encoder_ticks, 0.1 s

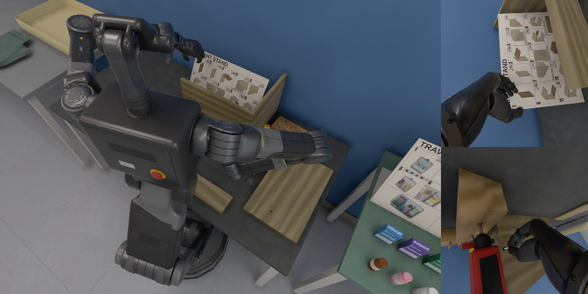R joints 57 56 -136 134 -49 -84 -17, 299 -233 128, 97 -25 2, 18 62 -76, 0, tips 16 41 124, 24 53 125, 6 53 125, -10 41 60, -22 40 54. L joints 101 35 -110 91 79 -37 -20, 588 112 273, 46 22 -86, -28 95 9, 34, tips 15 -22 124, 21 -72 126, 4 -71 125, -13 -72 122, -28 -74 109. Torso joints 327. Base. Camera -371 -337 1050, 54 17 -83, 31 -95 0
2694,2688,497,3568,1491,1096,1853,0,16,41,124,24,53,125,6,53,125,-10,41,60,-22,40,54,3199,2450,797,3088,2946,1631,1820,34,15,-22,124,21,-72,126,4,-71,125,-13,-72,122,-28,-74,109,327,0,0,2048

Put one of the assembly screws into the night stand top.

2687,2704,522,3566,1495,1121,1845,0,16,45,123,23,50,124,6,52,124,-10,41,60,-22,40,54,3200,2450,797,3088,2946,1631,1820,35,15,-22,124,21,-72,126,4,-71,125,-13,-72,122,-28,-74,109,326,0,0,2048
